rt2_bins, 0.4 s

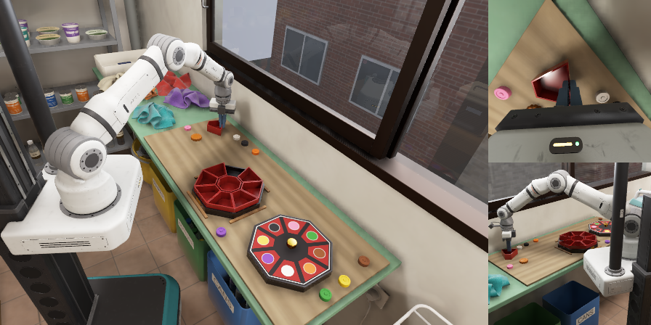R 469 552 868, 0 0 -100, 98 -22 0, 3. Base. Camera 397 -691 1601, 12 79 -61, 99 -10 6

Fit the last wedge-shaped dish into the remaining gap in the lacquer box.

0 128 124 137 128 128 132 255 128 128 128
